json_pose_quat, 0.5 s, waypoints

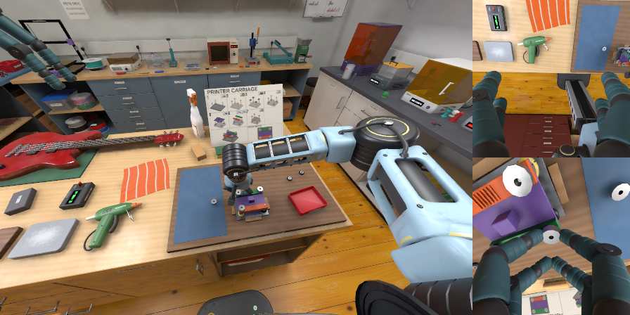R 462 -84 952, 27 -11 -96, 40 92 0, 14, tips 19 -15 130, 19 16 131, -19 6 127, -19 -5 127. L 476 304 1351, 0 0 -100, 0 -100 0, 112, tips 19 66 131, 19 -66 131, -19 -66 131, -19 66 131. Base. Head -10 45. Camera 134 -13 1449, 69 -12 -71, -17 -98 0
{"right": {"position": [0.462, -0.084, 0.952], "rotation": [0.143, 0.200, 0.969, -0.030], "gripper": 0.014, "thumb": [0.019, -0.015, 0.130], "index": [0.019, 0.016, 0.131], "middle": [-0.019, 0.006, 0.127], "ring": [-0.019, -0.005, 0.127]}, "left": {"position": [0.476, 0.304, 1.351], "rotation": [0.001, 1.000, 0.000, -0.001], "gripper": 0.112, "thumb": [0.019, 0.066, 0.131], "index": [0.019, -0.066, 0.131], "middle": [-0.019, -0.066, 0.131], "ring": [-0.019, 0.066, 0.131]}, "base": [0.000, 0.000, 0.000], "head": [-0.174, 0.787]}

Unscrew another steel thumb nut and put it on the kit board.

{"right": {"position": [0.455, -0.090, 0.957], "rotation": [0.125, 0.496, 0.856, -0.074], "gripper": 0.028, "thumb": [0.019, -0.023, 0.130], "index": [0.019, 0.023, 0.131], "middle": [-0.019, 0.017, 0.129], "ring": [-0.019, -0.017, 0.129]}}
